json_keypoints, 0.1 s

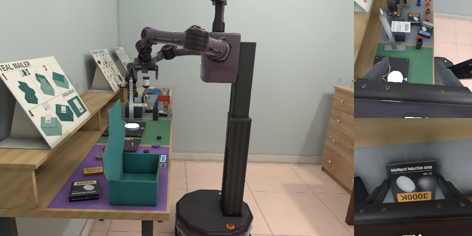R 597 -342 17, 0 0 -100, 1 -100 0, 102. L 450 110 304, 0 -67 -74, -100 0 1, 102. Base. Camera 311 1614 504, -2 -96 -28, -100 1 3
{"right": {"points": [597.1, -341.7, 137.0, 596.0, -280.9, 16.9, 597.6, -402.9, 17.1]}, "left": {"points": [450.5, 190.6, 393.2, 389.1, 110.2, 304.3, 511.3, 110.5, 303.7]}, "base": [0.0, 0.0, 0.000]}

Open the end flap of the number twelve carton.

{"right": {"points": [597.2, -341.5, 137.0, 596.3, -282.7, 16.9, 597.8, -400.7, 17.1]}, "left": {"points": [450.7, 190.6, 393.1, 389.3, 110.2, 304.3, 511.5, 110.5, 303.6]}, "base": [0.2, 0.0, 0.000]}
